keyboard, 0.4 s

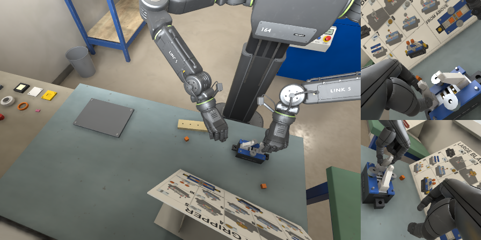R 128 576 305, 14 98 -18, 45 -22 -86, 14, tips 12 21 105, 12 58 105, 5 36 62, -8 33 56, -18 33 50. L 285 600 270, -3 100 -4, 30 5 95, 2, tips 14 -28 104, 13 -48 105, 6 -38 53, -9 -36 47, -18 -35 43. Base. Camera 677, -1 84 54, 100 1 0

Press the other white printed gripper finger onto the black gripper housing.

L> f10 e1 x2 thumb 1 -6 -3 index 2 6 -3
